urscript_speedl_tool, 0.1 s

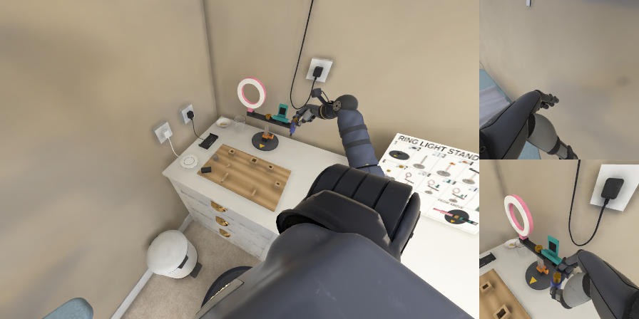R 257 449 605, -51 86 9, 16 -1 99, 17, tips 15 30 124, 23 62 125, 6 62 125, -10 43 56, -22 41 51. L -625 274 -131, -35 61 70, 89 0 45, 96, tips 15 12 123, 21 -106 124, 4 -106 125, -13 -107 122, -28 -104 102. Base. Head -42 49. Camera 703, 0 76 65, 100 0 0

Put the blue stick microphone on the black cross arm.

speedl(in_tool([0.029, 0.186, -0.113, 0.00, -0.03, 0.03]), a=5) # right
rq_move(249) # right
set_thumb([0.000, 0.000, 0.000]) # right
set_index([0.000, 0.000, 0.000]) # right
set_middle([0.000, 0.000, 0.000]) # right
set_ring([0.000, 0.000, 0.000]) # right
set_little([0.000, 0.000, 0.000]) # right
speedl(in_tool([0.000, 0.000, 0.000, 0.00, 0.00, 0.00]), a=5) # left
rq_move(0) # left
set_thumb([0.000, 0.000, 0.000]) # left
set_index([0.000, 0.000, 0.000]) # left
set_middle([0.000, 0.000, 0.000]) # left
set_ring([0.000, 0.000, 0.000]) # left
set_little([0.000, 0.000, 0.000]) # left
set_base([0.000, 0.000, 0.00])
set_head([0.00, 0.00])
